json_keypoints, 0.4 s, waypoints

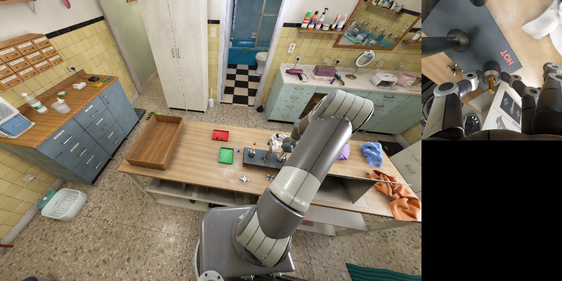R 512 -371 113, 0 0 -100, 58 -82 0, 35, tips 0 -31 175, 30 111 168, 0 28 177, -30 113 166. Base. Camera 17 151 925, 63 -4 -77, -7 -100 0
{"arm": {"points": [512.3, -370.8, 233.2, 496.4, -348.2, 113.2, 528.2, -393.0, 113.1], "thumb": [0.0, -30.5, 175.5], "index": [30.3, 110.6, 168.1], "middle": [0.0, 27.7, 177.4], "ring": [-30.3, 113.0, 166.3]}, "base": [0.0, 0.0, 0.000]}

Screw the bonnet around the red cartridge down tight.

{"arm": {"points": [512.1, -370.8, 232.9, 515.6, -350.7, 112.9, 509.1, -390.4, 112.8], "thumb": [0.0, -17.6, 171.5], "index": [30.3, 100.9, 174.1], "middle": [0.0, 7.0, 170.5], "ring": [-30.3, 99.3, 174.9]}}
